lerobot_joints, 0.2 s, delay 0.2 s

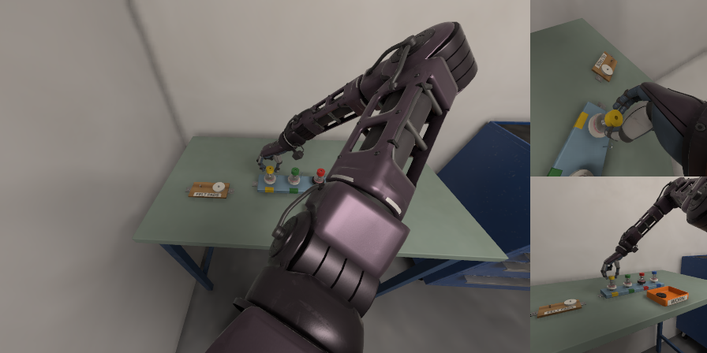R joints 23 122 -68 109 -9 21 99, 294 -480 937, 1 0 -100, 97 26 0, 31, tips 12 18 105, 20 61 105, 5 61 105, -8 34 55, -18 33 50. Torso joints 648. Base. Head -61 46. Camera 88 -74 1370, 34 -61 -72, -88 -48 0
{"j1.pos": 22.7, "j2.pos": 122.1, "j3.pos": -68.1, "j4.pos": 109.1, "j5.pos": -9.4, "j6.pos": 20.8, "j7.pos": 98.6, "grip.pos": 39, "thumb_x.pos": 12.5, "thumb_y.pos": 17.6, "thumb_z.pos": 104.7, "index_x.pos": 19.7, "index_y.pos": 61.4, "index_z.pos": 105.1, "middle_x.pos": 5.1, "middle_y.pos": 61.1, "middle_z.pos": 105.1, "ring_x.pos": -8.0, "ring_y.pos": 34.0, "ring_z.pos": 55.0, "little_x.pos": -18.1, "little_y.pos": 33.0, "little_z.pos": 49.8, "t1.pos": 647.9, "forward.pos": 0.0, "left.pos": 0.0, "turn_left.pos": 0.0, "pan.pos": -61.2, "tilt.pos": 46.0}

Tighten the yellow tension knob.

{"j1.pos": 23.0, "j2.pos": 107.2, "j3.pos": -54.0, "j4.pos": 86.0, "j5.pos": -29.7, "j6.pos": 67.8, "j7.pos": 72.4, "grip.pos": 39, "thumb_x.pos": 13.1, "thumb_y.pos": 17.6, "thumb_z.pos": 104.7, "index_x.pos": 19.7, "index_y.pos": 61.5, "index_z.pos": 105.0, "middle_x.pos": 5.0, "middle_y.pos": 61.0, "middle_z.pos": 105.0, "ring_x.pos": -7.8, "ring_y.pos": 33.5, "ring_z.pos": 54.2, "little_x.pos": -17.3, "little_y.pos": 33.3, "little_z.pos": 50.0, "t1.pos": 648.0, "forward.pos": -0.1, "left.pos": 0.0, "turn_left.pos": 0.0, "pan.pos": -61.2, "tilt.pos": 46.0}
